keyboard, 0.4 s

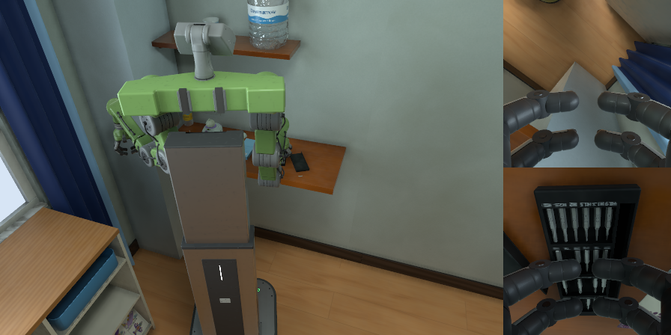R 103 1155 1603, 5 94 33, -99 0 15, 8, tips 18 -12 130, 18 12 131, -18 12 131, -18 -12 131. L -647 1023 1484, 0 100 1, -95 0 -31, 14, tips 18 15 131, 18 -14 130, -18 -14 130, -18 15 130. Base. Camera 2093, -3 61 79, 100 4 0

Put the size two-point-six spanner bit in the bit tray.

R> a53 r23 w20 k2 q7 l1 z5 thumb 0 -1 0 index 0 1 0 middle 0 1 0 ring 0 -1 0
